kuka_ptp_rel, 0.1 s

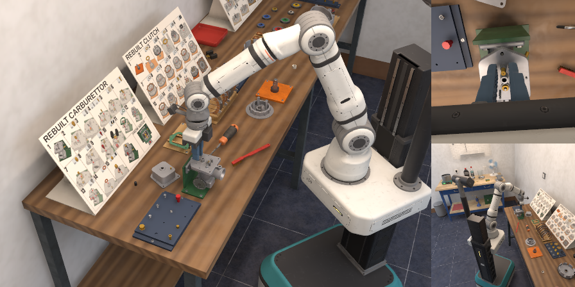R joints 22 20 106 0 54 31, 523 -183 987, 1 0 -100, -80 -60 -1, 14. Torso joints 464. Base. Camera 1066 941 2119, -36 -66 -66, -88 47 0

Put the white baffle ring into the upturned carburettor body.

PTP_REL {A1 0.00, A2 -0.18, A3 -0.20, A4 0.00, A5 0.38, A6 0.00}
